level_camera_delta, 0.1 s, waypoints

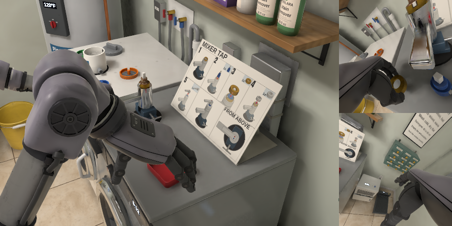R -33 419 403, 0 100 0, 99 0 15, 96, tips 15 -12 123, 26 105 124, 5 106 125, -16 106 122, -40 102 103. L -258 776 1110, 0 100 1, -39 1 -92, 43, tips 15 -18 124, 23 -77 125, 5 -76 125, -11 -40 64, -27 -37 58. Base. Camera 822, 0 59 81, 100 1 0

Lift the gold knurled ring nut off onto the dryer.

R500501500500500500500 L513422501500516501483t501478495i499513498m500512497r500499497l500499498 B500500500
